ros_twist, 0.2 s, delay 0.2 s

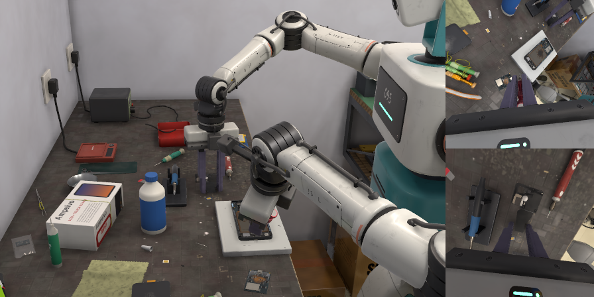R 504 -208 14, 0 0 -100, -96 -28 0, 33. L 395 144 127, 7 -54 -84, -39 -79 47, 11. Base. Camera 432 973 646, 3 -91 -41, -100 -4 1

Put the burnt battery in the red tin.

right_twist: {linear: {x: -0.013, y: 0.028, z: 0.061}, angular: {x: 0.00, y: 0.00, z: 0.22}}
right_gripper: {position: 0.033}
left_twist: {linear: {x: 0.000, y: 0.000, z: 0.000}, angular: {x: 0.00, y: 0.00, z: 0.00}}
left_gripper: {position: 0.000}
cmd_vel: {linear: {x: 0.000, y: 0.000}, angular: {z: 0.00}}
